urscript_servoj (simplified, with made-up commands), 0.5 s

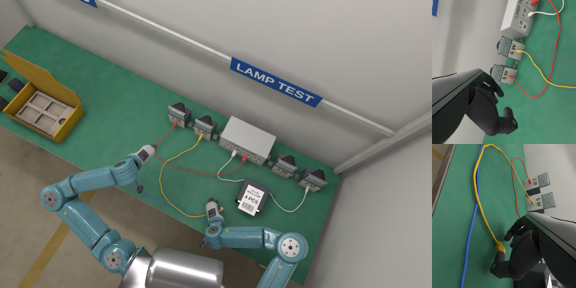R joints 132 10 -113 130 48 -74 74, 477 3 8, 33 -28 -90, 65 76 0, 15, tips 17 26 106, 17 69 108, 6 43 74. L joints 129 79 -74 130 75 -94 22, 506 375 191, 12 42 -90, -96 27 0, 15, tips 17 -26 106, 17 -68 107, 6 -43 74. Torso joints 87. Base. Camera 283 10 1289, 34 11 -93, 45 -89 6
right: servoj([2.2986, 0.1786, -1.9693, 2.2750, 0.8444, -1.2957, 1.2967])
right: rq_move(214)
right: set_thumb([0.017, 0.026, 0.106])
right: set_index([0.017, 0.069, 0.108])
right: set_middle([0.006, 0.043, 0.074])
left: servoj([2.2513, 1.3830, -1.2895, 2.2720, 1.3032, -1.6379, 0.3895])
left: rq_move(215)
left: set_thumb([0.017, -0.026, 0.106])
left: set_index([0.017, -0.068, 0.107])
left: set_middle([0.006, -0.043, 0.074])
set_torso([0.087])
set_base([0.000, 0.000, 0.0000])

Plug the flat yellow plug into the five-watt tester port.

right: servoj([2.2692, 0.1718, -1.9918, 2.2738, 0.7971, -1.2976, 1.3098])
right: rq_move(225)
right: set_thumb([0.017, 0.031, 0.106])
right: set_index([0.017, 0.065, 0.108])
right: set_middle([0.006, 0.044, 0.074])
left: rq_move(214)
